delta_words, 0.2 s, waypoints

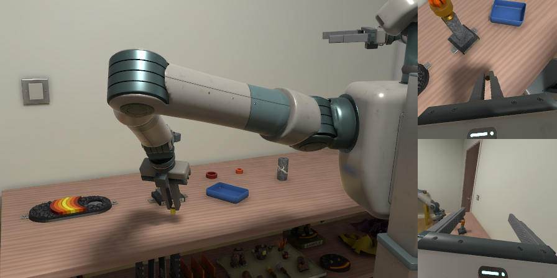R 411 9 1439, -99 7 12, 11 -8 99, 128. L -95 493 1116, 12 89 44, 97 0 -25, 14. Base. Camera 552, 0 25 97, 100 -2 0

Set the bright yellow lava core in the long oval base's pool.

R left 1 L left 56 up 10 away 24 ccw 15 close 5 B500500500
